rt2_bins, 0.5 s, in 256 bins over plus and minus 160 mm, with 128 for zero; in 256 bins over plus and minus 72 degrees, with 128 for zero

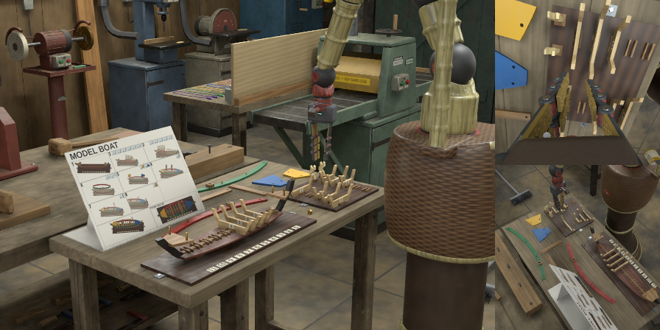R 530 -80 121, 0 1 -100, -97 -22 0, 26. Camera -837 1945 828, 62 -73 -29, -77 -64 0

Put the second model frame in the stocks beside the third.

0 136 79 86 129 128 110 206
